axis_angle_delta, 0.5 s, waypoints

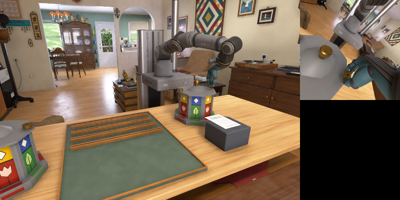R 509 37 172, -3 -3 -100, -95 31 2, 17, tips 12 24 104, 20 53 105, 6 54 105. Base. Camera 1178 -589 381, -87 38 -32, 40 92 -2

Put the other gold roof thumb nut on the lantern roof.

position: 0.1 0.0 -0.8; rotation: -0.98 0.15 -0.15 0.1; gripper: 0.2; thumb: 0.2 1.5 -0.4; index: -0.1 -0.6 -0.2; middle: -0.1 -0.7 -0.2
base: 0.0 0.0 0.0
